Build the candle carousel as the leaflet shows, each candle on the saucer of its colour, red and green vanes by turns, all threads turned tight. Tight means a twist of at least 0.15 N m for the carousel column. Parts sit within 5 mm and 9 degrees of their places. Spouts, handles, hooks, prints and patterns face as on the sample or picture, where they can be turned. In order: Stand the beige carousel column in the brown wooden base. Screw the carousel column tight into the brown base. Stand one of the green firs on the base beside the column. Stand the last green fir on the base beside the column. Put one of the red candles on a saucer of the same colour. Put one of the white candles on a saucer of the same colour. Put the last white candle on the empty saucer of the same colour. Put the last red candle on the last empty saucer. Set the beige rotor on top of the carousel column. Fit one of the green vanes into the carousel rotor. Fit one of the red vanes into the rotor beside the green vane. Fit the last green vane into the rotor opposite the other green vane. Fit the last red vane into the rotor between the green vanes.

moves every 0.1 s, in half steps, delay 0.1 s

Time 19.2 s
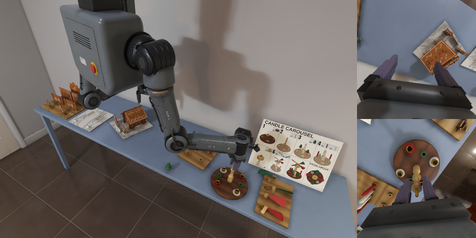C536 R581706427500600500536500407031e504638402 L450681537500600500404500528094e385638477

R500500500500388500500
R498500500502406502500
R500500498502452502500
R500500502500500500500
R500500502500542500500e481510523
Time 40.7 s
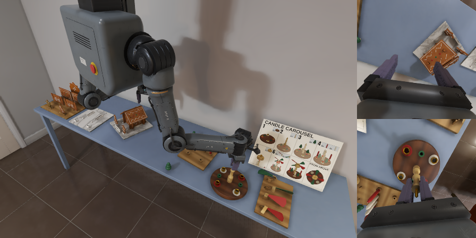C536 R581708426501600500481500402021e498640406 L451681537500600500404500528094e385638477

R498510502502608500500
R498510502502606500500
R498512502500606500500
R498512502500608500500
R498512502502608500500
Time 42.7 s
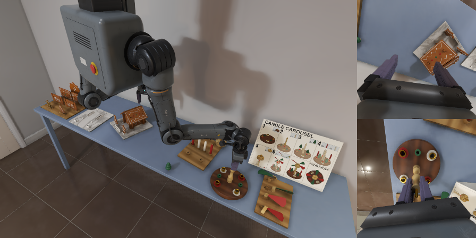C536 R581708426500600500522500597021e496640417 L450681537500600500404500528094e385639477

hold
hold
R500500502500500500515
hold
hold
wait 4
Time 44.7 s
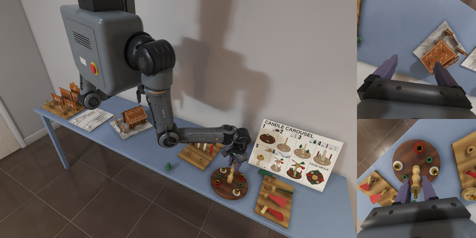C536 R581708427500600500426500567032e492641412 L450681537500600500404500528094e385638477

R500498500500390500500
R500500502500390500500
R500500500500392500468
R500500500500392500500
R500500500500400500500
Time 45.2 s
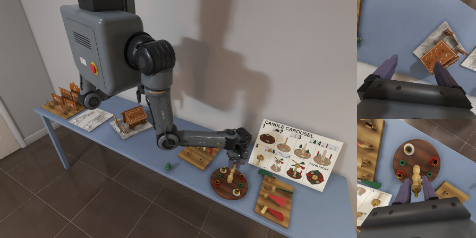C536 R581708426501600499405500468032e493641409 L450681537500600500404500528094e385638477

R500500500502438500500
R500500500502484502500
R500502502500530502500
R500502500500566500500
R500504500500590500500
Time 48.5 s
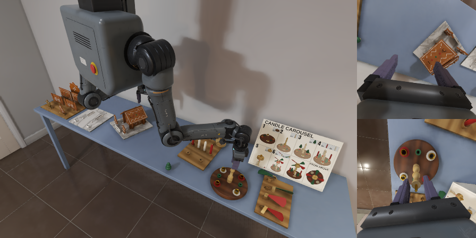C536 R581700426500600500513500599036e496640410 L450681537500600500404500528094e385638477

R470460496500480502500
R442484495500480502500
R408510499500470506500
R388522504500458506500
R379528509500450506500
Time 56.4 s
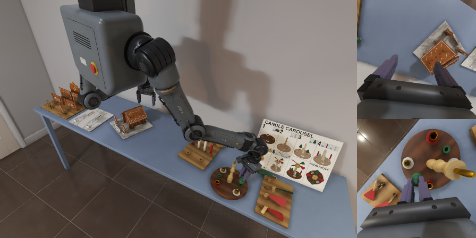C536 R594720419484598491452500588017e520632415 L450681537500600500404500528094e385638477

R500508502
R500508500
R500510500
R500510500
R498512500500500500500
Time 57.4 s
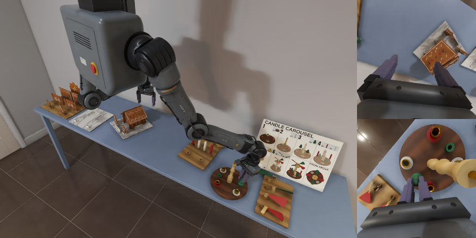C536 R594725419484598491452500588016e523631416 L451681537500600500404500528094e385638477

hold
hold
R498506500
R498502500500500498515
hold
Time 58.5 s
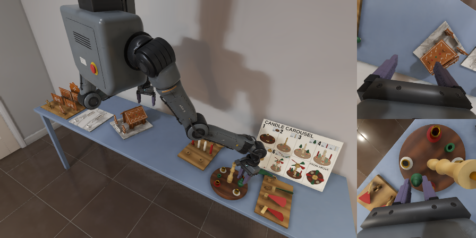C536 R594725419484598491452500588031e523631416 L450681537500600500404500528094e385638477

R500436500
R500430502500498500500
R499438510500496500500
R500456536500486500500
R498478564500472502500
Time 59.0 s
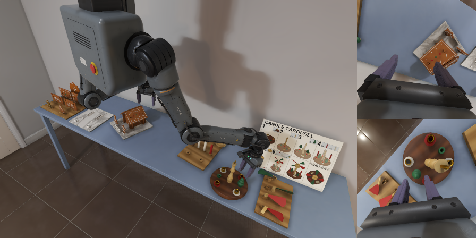C536 R594708424486598490445501584040e516634413 L450681537500600500404500528094e385638477

R491490594500456502500
R482498607500444500500
R474504607500438500500
R472506601500436500500
R471506594500434500500
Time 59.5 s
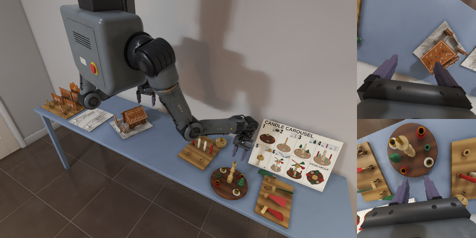C536 R589708450492598483412501547040e515634419 L450681537500600500404500528094e385638477

R467506586502434500500
R465506582502434502500
R464508578500434502500
R462508578500434500500
R460508576502434500500
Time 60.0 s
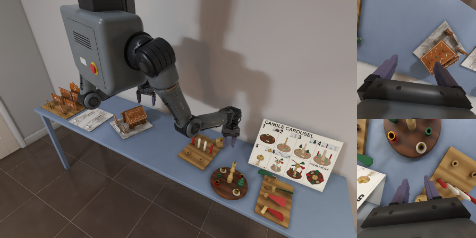C536 R580710473503598482401500484040e514634423 L451681537500600500404500528094e385638477

R458508574502436500500e489502517
R456508574500436500500
R452508575500434500500
R450508573500434500500
R444510573500434502500
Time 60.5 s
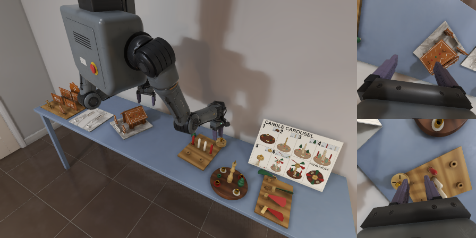C536 R565713496514598488435500424040e513634428 L451681537500600500404500528094e385638477

R436510576502434502500
R429510578502434500500
R421514578500436500500
R414516575500442500500
R412518567500450502500
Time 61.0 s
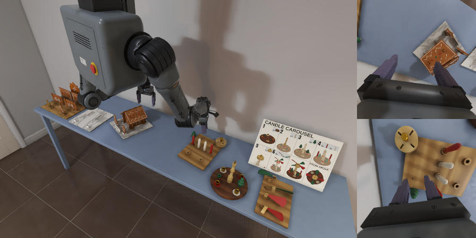C536 R546716516518598497485500401040e512631436 L451681537500600500404500528094e385638477

R427522546500466502500
R450522527502482500500
R475512511
R494504502500498500500
hold
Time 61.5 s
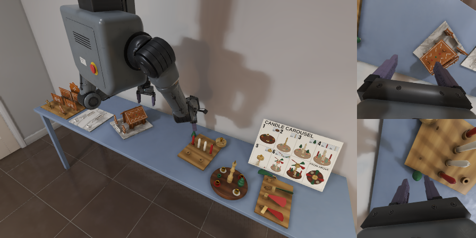C536 R535720523518598500503500400040e510630442 L450681537500600500404500528094e385638477

hold
R500524500
R500546500500502502500
R500546500
R500534500502500500460
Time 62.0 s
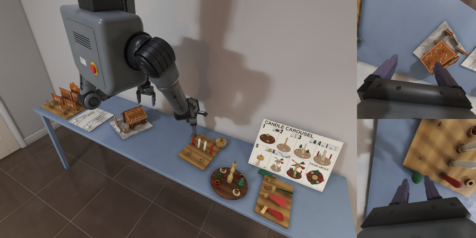C536 R535728523517598500502500400040e509628447 L450681537500600500404500528094e385638477

R500522498
R500510500
hold
hold
hold
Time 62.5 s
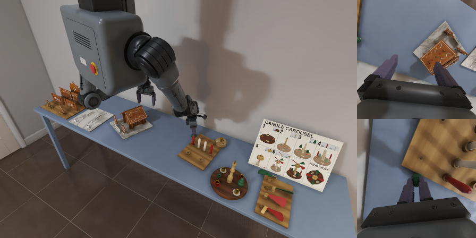C536 R535731523518598501502500400017e509627449 L450681537500600500404500528094e385638477

hold
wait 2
R500468500
R500432498e503526448
R505410486500502500500
R510402473500506500500
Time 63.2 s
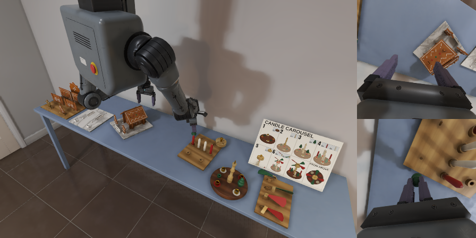C536 R535721522518598501502500400016e509631439 L451681537500600500404500528094e385638477

R521406447498512500500
R531418422498516500500
R538438402498516500500
R540456390498518500500
R543472386500520500500
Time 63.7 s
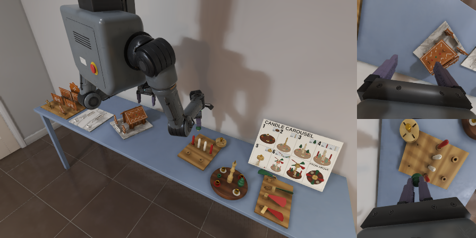C536 R542699503518598498490500401016e503638418 L450681537500600500404500528094e385638477

R543484384500520500500
R543496384498520500500
R543504386498520500500
R543514386500520500500
R543524386500520500500
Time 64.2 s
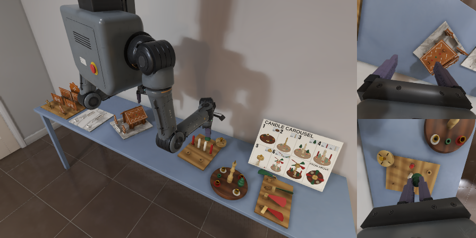C536 R554697471517598495471500404016e492640400 L450681537500600500404500528094e385638477

R540534390498518500500
R540544394498516500500
R538554400500514500500e492492457
R533560410500512498500e498492462
R524560435500510498500e510492469
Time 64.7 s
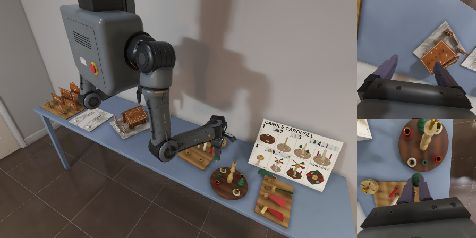C536 R565711439515598492455500411016e489638389 L450681537500600500404500528094e385638477

R516550461
R507528482
hold
hold
hold
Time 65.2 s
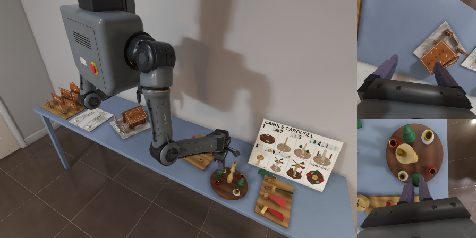C536 R567717434516598492453500412016e491637386 L450681537500600500404500528094e385638477

R500500500
hold
R500502500
R500506500
R502508500
R502508500
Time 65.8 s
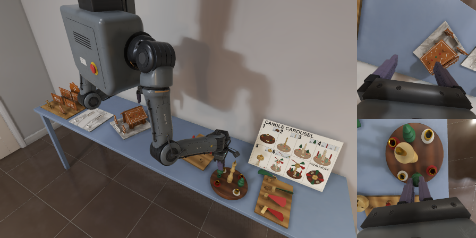C536 R567719434516598492453500412016e492637386 L450681537500600500404500528094e385638477

R500508500
R500510500
R500510500
R500508500
R500510500
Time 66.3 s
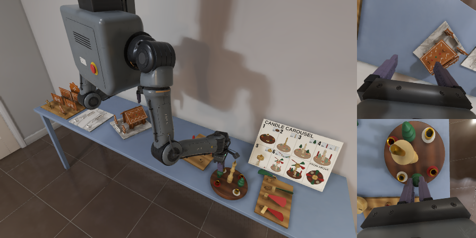C536 R567721434516598492453500412016e493637385 L450681537500600500404500528094e385638477

R500510500
R500510500
R500510500
R500510500
R500510500
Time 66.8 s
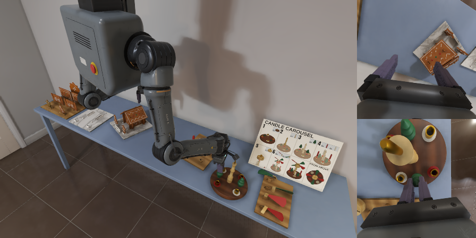C536 R567724434516598492453500412016e494637385 L450681537500600500404500528094e385638477

R500512500
R500512500
R500508500
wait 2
R500512498500500500500
R500516498
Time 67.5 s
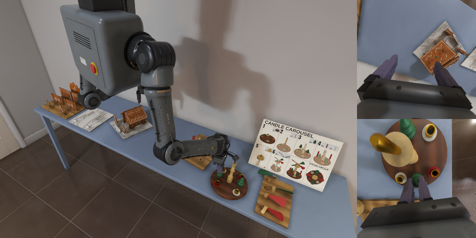C536 R567725434515598492453500412016e495637386 L451681537500600500404500528094e385638477

hold
hold
hold
R498510500
R496502500500500498515
hold
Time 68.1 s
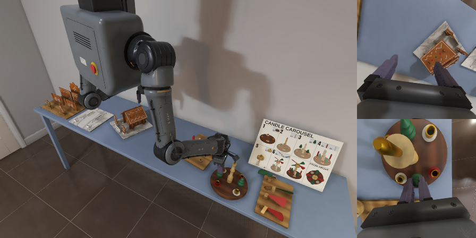C536 R567725434516598491453500412016e495637386 L451681537500600500404500528094e385638477

hold
hold
hold
R502498500
hold
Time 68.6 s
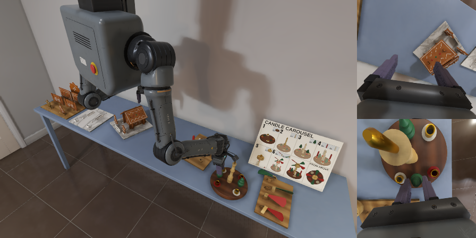C536 R567725433516598491453500412031e495637385 L450681537500600500404500528094e385638477

hold
hold
R500472500
R500448504500500502504
R497448516502506502500
R492460538502514504500
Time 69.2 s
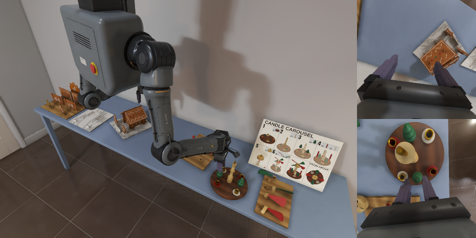C536 R567716435515599492452500413031e491638387 L451681537500600500404500528094e385638477

R488468569504524506500
R486474599508534508500
R481480615509542513500
R479486619509546513500
R481492615510540509500
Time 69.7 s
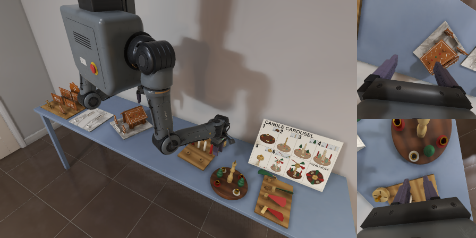C536 R563710462504600496425500434035e492641408 L450681537500600500404500528094e385638477

R484496605508534506500
R488508577506522504500
R493516548504510502500
R497512518
R500504506
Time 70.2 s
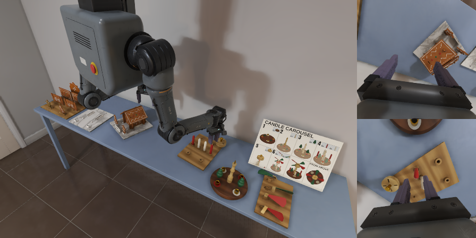C536 R560711480500600500414500448035e496640419 L450681537500600500404500528094e385638477

hold
hold
R500520498
R500542498
R500552500
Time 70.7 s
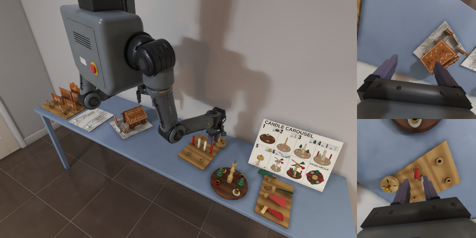C536 R560716480499600500415499448035e497639419 L450681537500600500404500528094e385638477

R500552500
R500544500
R500534498500500498464
R500520500
R500508502
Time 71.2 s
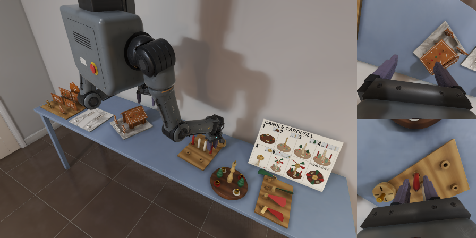C536 R560727480500600500415500448035e501639420 L450681537500600500404500528094e385638477

hold
R500500500
hold
hold
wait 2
R500470500500502502500
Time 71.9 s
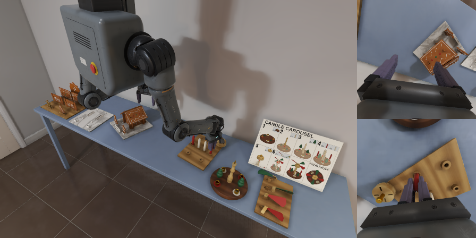C536 R560727480500600500415500448015e501639420 L450681537500600500404500528094e385638477

R500442498500504502500
R509440490500504500500
R519454477500506500500
R541468450500508500500
R562480425500510500500
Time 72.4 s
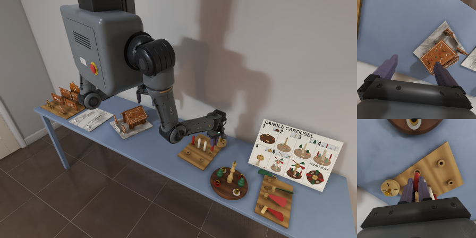C536 R563714476500600501412500452015e497640417 L450681537500600500404500528094e385638477

R575490408498512500500
R580494404498514500500e523496491
R580496404500516500500
R579500406500516500500
R580504404498514498500
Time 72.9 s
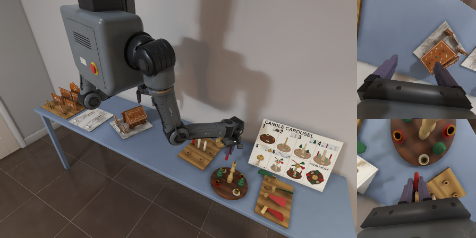C536 R584712451499600500407499464015e505638415 L450681537500600500404500528094e385638477

R575506412500512498500
R554514435500506500500
R534520460500504500500
R515514481
hold
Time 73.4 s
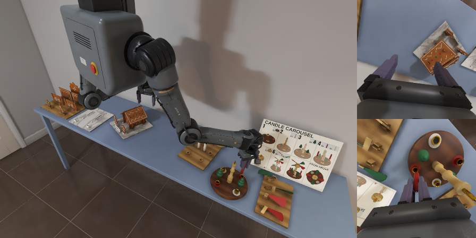C536 R599716432499600500404500471015e516635411 L451681537500600500404500528094e385638477

hold
hold
hold
R500502500
R500504500
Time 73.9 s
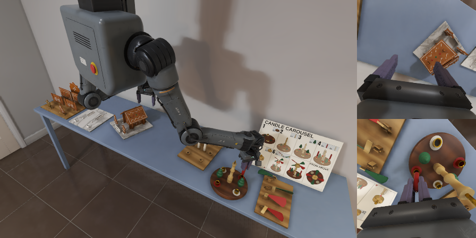C536 R599716432500600500404500471015e516635411 L450681537500600500404500528094e385638477

R500506500
R500508502498500498500
R500510502
R500510500
R500508500
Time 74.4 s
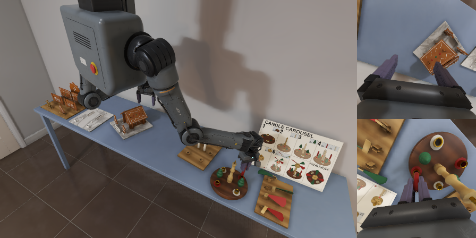C536 R599718432501600499404500471015e516634411 L450681537500600500404500528094e385638477

R500508500
R500510500
R500510500
R500510500
R500512500
